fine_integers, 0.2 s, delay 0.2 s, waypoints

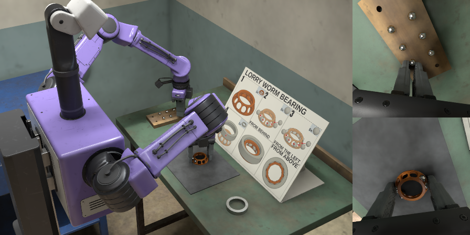R 489 47 879, 0 0 -100, 95 -30 0, 62. L 564 317 893, 0 0 -100, 69 73 0, 11. Base. Camera -204 -1033 1911, 40 73 -56, 87 -49 -1
48862,4675,87870,-25320,-18555,39,6181,56441,31711,89257,-11590,-29189,-55,1135,0,0,0

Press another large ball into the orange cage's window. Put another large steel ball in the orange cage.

48867,4684,87926,-25301,-18622,-3,5489,56486,31695,89266,-11548,-29230,-81,850,42,0,-2
